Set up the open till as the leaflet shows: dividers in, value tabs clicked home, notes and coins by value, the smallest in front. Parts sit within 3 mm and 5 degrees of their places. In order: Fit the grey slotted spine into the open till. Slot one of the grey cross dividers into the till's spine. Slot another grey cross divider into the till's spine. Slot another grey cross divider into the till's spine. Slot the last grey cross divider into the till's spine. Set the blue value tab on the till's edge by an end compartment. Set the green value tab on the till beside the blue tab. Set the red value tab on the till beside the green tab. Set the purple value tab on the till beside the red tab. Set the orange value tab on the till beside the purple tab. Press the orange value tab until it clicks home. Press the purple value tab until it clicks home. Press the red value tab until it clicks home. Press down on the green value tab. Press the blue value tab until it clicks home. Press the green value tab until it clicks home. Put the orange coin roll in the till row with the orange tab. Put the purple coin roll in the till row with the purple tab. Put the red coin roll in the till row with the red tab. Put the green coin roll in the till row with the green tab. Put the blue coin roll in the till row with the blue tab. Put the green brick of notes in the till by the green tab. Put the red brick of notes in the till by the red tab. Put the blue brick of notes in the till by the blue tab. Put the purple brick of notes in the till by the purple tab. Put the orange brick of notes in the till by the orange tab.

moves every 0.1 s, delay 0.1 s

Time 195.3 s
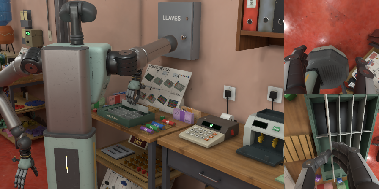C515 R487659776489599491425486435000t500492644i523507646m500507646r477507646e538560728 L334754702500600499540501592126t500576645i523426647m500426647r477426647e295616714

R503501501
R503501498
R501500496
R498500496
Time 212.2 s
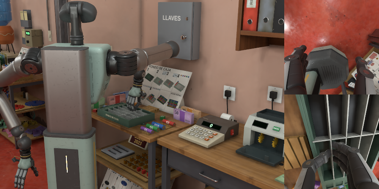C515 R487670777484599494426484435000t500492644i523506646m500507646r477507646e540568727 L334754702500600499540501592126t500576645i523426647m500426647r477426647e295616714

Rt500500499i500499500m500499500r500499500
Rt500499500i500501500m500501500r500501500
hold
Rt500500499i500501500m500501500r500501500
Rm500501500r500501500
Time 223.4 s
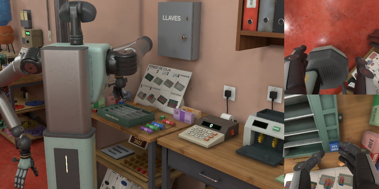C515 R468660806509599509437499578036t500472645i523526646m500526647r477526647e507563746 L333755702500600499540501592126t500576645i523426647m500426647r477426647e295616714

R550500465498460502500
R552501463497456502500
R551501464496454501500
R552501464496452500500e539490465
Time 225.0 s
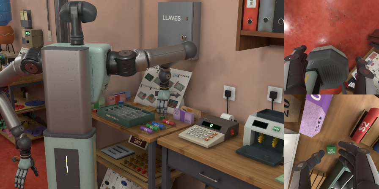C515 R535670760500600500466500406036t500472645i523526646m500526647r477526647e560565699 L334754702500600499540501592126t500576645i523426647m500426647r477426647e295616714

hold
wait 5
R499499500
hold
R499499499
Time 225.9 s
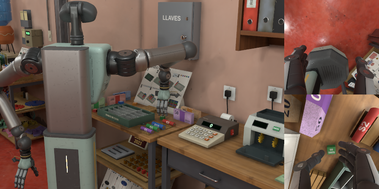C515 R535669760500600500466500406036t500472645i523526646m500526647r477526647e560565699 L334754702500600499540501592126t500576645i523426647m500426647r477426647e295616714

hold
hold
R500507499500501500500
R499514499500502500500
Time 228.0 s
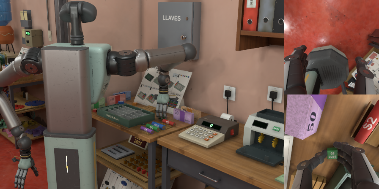C515 R534674760500600500461500408022t500482644i523512644m500522647r477520647e560568700 L334754702500600499540501592126t500576645i523426647m500426647r477426647e295616714

R493459503499522500500t500515494i500499500
R483469507499522500500t500514495i500500501m500485495
R473483513499521500500t500513495r500488496
R461493520499525500500i500501501m500486496r500489497
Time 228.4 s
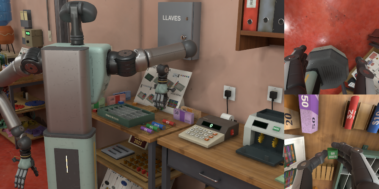C515 R531659762500600500437500422022t500482644i523509643m500522647r477520647e560563700 L334754702500600499540501592126t500576645i523426647m500426647r477426647e295616714

R451497525499531500500t500512496e475491540
R446499527500536501500i500501500m500487496r500490497e469490543
R444499528500538501500t500511496i500501500e467498542
R444500526500538501500t500511496m500488496r500491497e465504540
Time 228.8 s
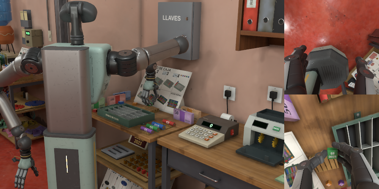C515 R511657773499600499409498458023t500481644i523509644m500522647r477520647e549560716 L334754702500600499540501592126t500576645i523426647m500426647r477426647e295616714

R444500527500538501500t500510496i500501500e460499538
R445499528501538501500e456498536
R445498527501537500500i500501500r500492497e457503532
R444499527501534501500e455509530
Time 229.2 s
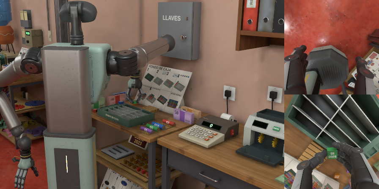C515 R489657784497600500400497507023t500481644i523510644m500521647r477519647e532560733 L334755702500600499540501592126t500576645i523426647m500426647r477426647e295616714

R446500527501531501500t500512496r500491497e451506527
R453502523501526500500e452503522
R462504518501520500500t500513495i500499500m500488496e459504516
R479509510501512501500
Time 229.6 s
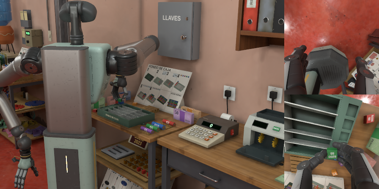C515 R462658797497600502418497557023t500481644i523511644m500521647r477519646e511562744 L334755702500600499540501592126t500576645i523426647m500426647r477426647e295616714

R494510503501506501500
R501506500
R501502499
hold
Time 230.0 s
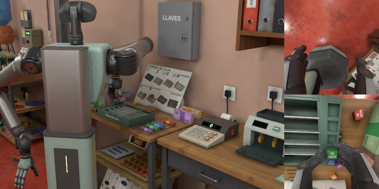C515 R456662801497600503426496567023t500481644i523510644m500521647r477519646e505565747 L334754702500600499540501592126t500576645i523426647m500426647r477426647e295616714

hold
hold
hold
hold
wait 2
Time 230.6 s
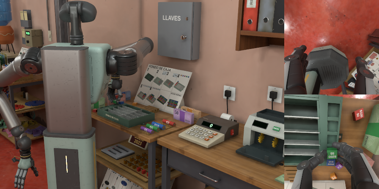C515 R456662801497600503426496567023t500481644i523510644m500521647r477519646e505565747 L334755702500600499540501592126t500576645i523426647m500426647r477426647e295616714

R502499498
hold
hold
hold
R502503500499504502500
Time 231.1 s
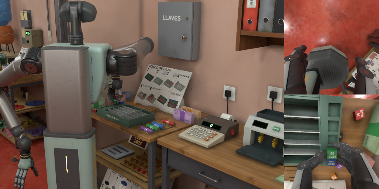C515 R456662800497600503426496567023t500481644i523510644m500521647r477519646e506565747 L334755702500600499540501592126t500576645i523426647m500426647r477426647e295616714

R504507501498506503500
R504508500498505502500t500512496
R502506500
hold
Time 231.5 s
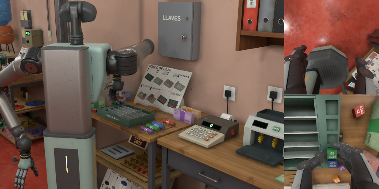C515 R457665801494600501430495572023t500481644i523510644m500521647r477519646e507567747 L334755702500600499540501592126t500576645i523426647m500426647r477426647e295616714

hold
hold
hold
Rt500506498m500494498r500496499
Rt500499500m500499500r500499500
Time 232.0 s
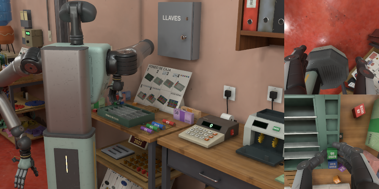C515 R457665801494600501430495572023t500481644i523510644m500521647r477519646e506568747 L334755702500600499540501592126t500576645i523426647m500426647r477426647e295616714

Ri500501500m500501500r500501500
Rt500499500
Ri500502500m500501500r500501500
Rt500499500i500502500m500501500r500501500
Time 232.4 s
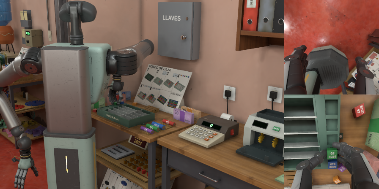C515 R457665801494600501430495572026t500479644i523510644m500523647r477521647e506568747 L334755702500600499540501592126t500576645i523426647m500426647r477426647e295616714

Rt500495500i500506501m500505500r500505500
Rt500494500i500510501m500504499r500506499
Ri500511502m500502500r500503500
Rt500498500m500499499
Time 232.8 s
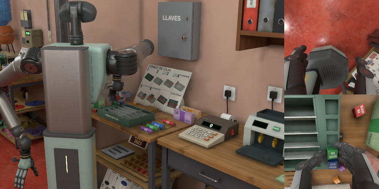C515 R457665801494600501430495572033t500476645i523516645m500526647r477525646e506568747 L334755702500600499540501592126t500576645i523426647m500426647r477426647e295616714

Ri500505501m500498500
Rr500499500
hold
hold
R502490498500498500500t500498500i500502500m500502500r500501500
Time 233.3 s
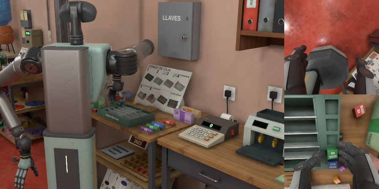C515 R457665801494600501430495572034t500473645i523524646m500525647r477525647e506568747 L334755702500600499540501592126t500576645i523426647m500426647r477426647e295616714

R504481495500495500500
R511480487500486501500
R519483478500476501500
R527485469500466500500e528479485
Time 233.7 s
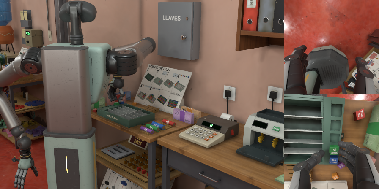C515 R459659799494600500423495564037t500472645i523526646m500527647r477526647e510564745 L333755702500600499540501592126t500576645i523426647m500426647r477426647e295616714

R531486464499459500500e530476481
R531487463499459500500
R529489465499465500500
R523492473499475500500
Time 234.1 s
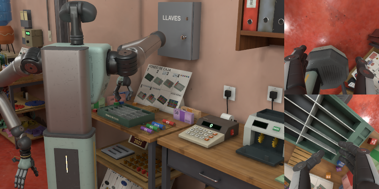C515 R470654786495600497402495519037t500472645i523526646m500527647r477526647e524555737 L334755702500600499540501592126t500576645i523426647m500426647r477426647e295616714

R516495481499485500500
R508497490499494500500
hold
R500499499500500500500
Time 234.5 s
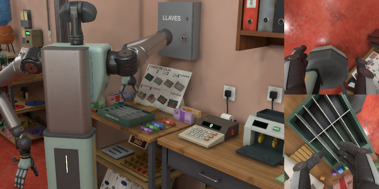C515 R479651776496600495401495486037t500472645i523526646m500527647r477526647e531552731 L334754702500600499540501592126t500576645i523426647m500426647r477426647e295616714

hold
R501499499 B500501501
B504504511
B510510529
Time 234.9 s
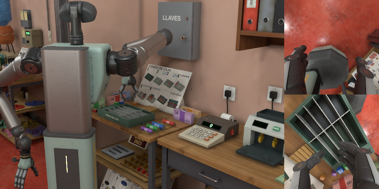C515 R478651776496600495401495486037t500472645i523526646m500527647r477526647e531552731 L333754702500600499540501592126t500576645i523426647m500426647r477426647e294616714

B516515544
B518518550
B516517545
R500499498 B510511530
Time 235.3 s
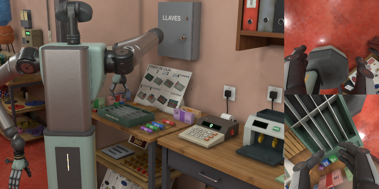C515 R463651786496600495403495476037t500472645i523526646m500527647r477526647e516552750 L326754699500600499531501595126t500576645i523426647m500426647r477426647e284616706

hold
hold
hold
hold
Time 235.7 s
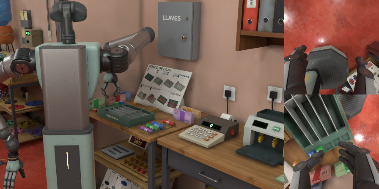C515 R450651793497600495405495469037t500472645i523526646m500527647r477526647e509552758 L319754696500600499524500597126t500576645i523426647m500426647r477426647e279616701

hold
hold
hold
hold
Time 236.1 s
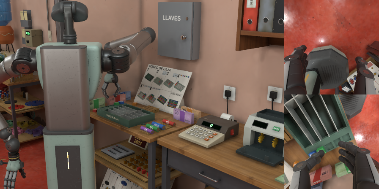C515 R450651793497600494405495469037t500472645i523526646m500527647r477526647e509552758 L319755696500600499524501597126t500576645i523426647m500426647r477426647e279616701

hold
hold
R492504501500494500500
R482510503501487500500
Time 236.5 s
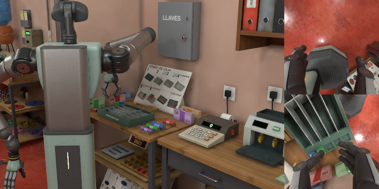C515 R450651793497600495405495469037t500472645i523526646m500527647r477526647e509552758 L319754696500600499524501597126t500576645i523426647m500426647r477426647e279616701

R472515505502475499500
R466518506503464499500
R465519506504458500500e460502513
R469519506504459501500e463503510
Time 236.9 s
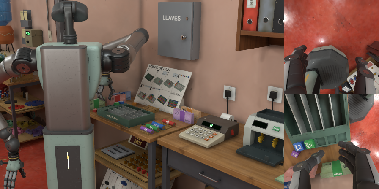C515 R438657796500600496422497438037t500472645i523526646m500527647r477526647e496553764 L319755696500600499524501597126t500576645i523426647m500426647r477426647e279616701

R472518506503473501500e468507508
R475519504501487501500
R483516503501494501500
R493512501501497500500
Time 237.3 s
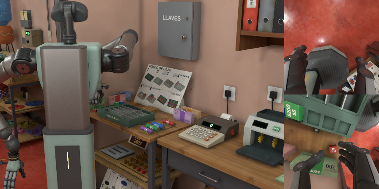C515 R426665798500600500454500411037t500472645i523526646m500527647r477526647e482556768 L319755696500600499524501597126t500576645i523426647m500426647r477426647e279616701

R499506500
hold
hold
hold
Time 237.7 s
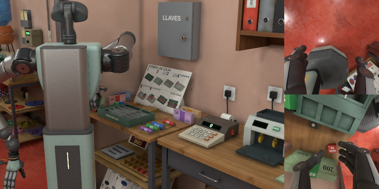C515 R423670799500600500458500409037t500472645i523526646m500527647r477526647e479559768 L319755696500600499524501597126t500576645i523426647m500426647r477426647e279616701

hold
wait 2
R502506497
R503513495
R503515496
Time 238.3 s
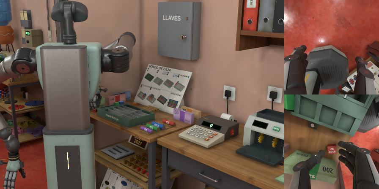C515 R423671799500600500457500409037t500472645i523526646m500527647r477526647e480559768 L319755696500600499524501597126t500576645i523426647m500426647r477426647e279616701

R502512498
R501507499
hold
hold
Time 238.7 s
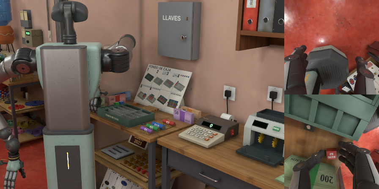C515 R424676798500600500457500410037t500472645i523526646m500527647r477526647e479563769 L319755696500600499524501597126t500576645i523426647m500426647r477426647e279616701

Rt500501500i500499500m500498500r500498500
R501499500t500505500i500495500m500495500r500495500
Rt500508500i500492500m500495500
Ri500496500m500495500r500495500
Ri500496500m500495500r500495500
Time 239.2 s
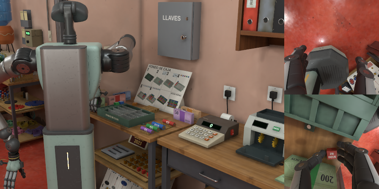C515 R424676798500600500457500410029t500476645i523521646m500523647r477522647e479563769 L319755696500600499524501597126t500576645i523426647m500426647r477426647e279616701

Rt500504500i500496500m500495500r500495500
Rt500505499i500498500m500497499r500498499
R501498499500502501500t500515494i500494498m500493497r500493497
R501490499500507501500t500524489i500490496m500488495r500489495
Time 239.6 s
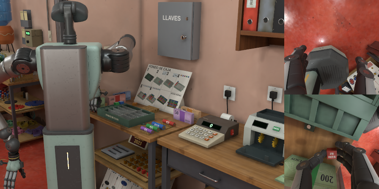C515 R424676798500600500457500410025t500478645i523518646m500521647r477520647e479563769 L319755696500600499524501597126t500576645i523426647m500426647r477426647e279616701

R503482498499515500500t500521491i500492497
R507475497499529500500i500494498m500485495r500487496
R512473497499541500500t500517493i500498500e519492496
R516477497500546501500t500516493e523495495
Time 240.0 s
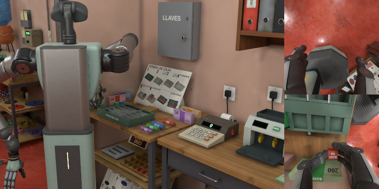C515 R425668798499600499430499428022t500483643i523509643m500523647r477520646e483561768 L319755696500600499524501597126t500576645i523426647m500426647r477426647e279616701

R520482497500548501500t500515494r500487496e527499494
R524486496499548501500
R527489495499548501500t500514494i500501500r500488496
R529493494500548501500m500485495
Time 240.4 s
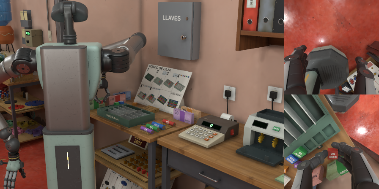C515 R435660797497600500400497492022t500482644i523509643m500523647r477520646e495560765 L319755696500600499524501597126t500576645i523426647m500426647r477426647e279616701

R529495495500547501500t500514495m500485496e528506490
R527498495500541501500t500513495e523502490
R524501495500533500500e518496491
R516506497500521500500e509497495
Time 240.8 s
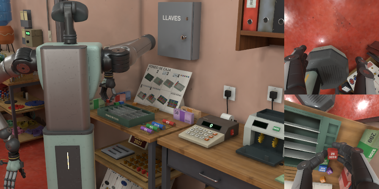C515 R447659795496600502417496555022t500482644i523509643m500522647r477520646e509562761 L319755696500600499524501597126t500576645i523426647m500426647r477426647e279616701

R507508498500509500500i500501501m500486496r500489497
R503506499500503500500t500513495
hold
hold
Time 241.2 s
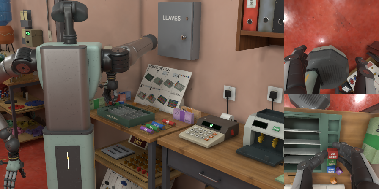C515 R450662794497600503425496566022t500482644i523510644m500522647r477520647e512562759 L319755696500600499524501597126t500576645i523426647m500426647r477426647e279616701

hold
Rt500512496i500501500m500487496r500490497
Rt500511496
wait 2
R501504499499502501500
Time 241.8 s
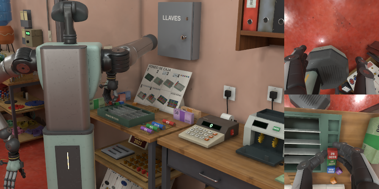C515 R450662794497600503425496566023t500482644i523511644m500522647r477520647e512562759 L319755696500600499524501597126t500576645i523426647m500426647r477426647e279616701

R501508500499504502500
R501508500499503502500
R501505499
R501503499
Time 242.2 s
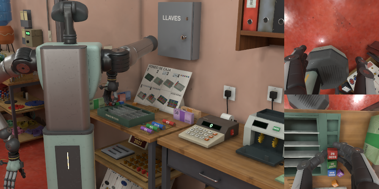C515 R450664795495600501428495569023t500482644i523511644m500522647r477520647e512564759 L319755696500600499524501597126t500576645i523426647m500426647r477426647e279616701

hold
hold
hold
Rt500506498m500493498r500495499
Rt500499500m500499500r500499500
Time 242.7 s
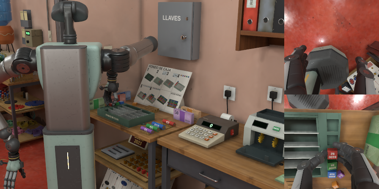C515 R450665795494600501428495569023t500482644i523511644m500522647r477520647e512565759 L319755696500600499524501597126t500576645i523426647m500426647r477426647e279616701

Ri500501500m500501500r500501500
hold
Rt500500499i500502500m500501500r500501500
Rt500499500i500502500m500501500r500501500
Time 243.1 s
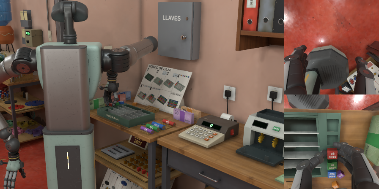C515 R450665795494600501428495569026t500480644i523512644m500524647r477522647e512565759 L319755696500600499524501597126t500576645i523426647m500426647r477426647e279616701

Rt500495500i500506501m500505500r500505500
Rt500494500i500509501m500504499
Ri500509501m500502499r500503499
Rt500497500i500507501m500499499r500500499
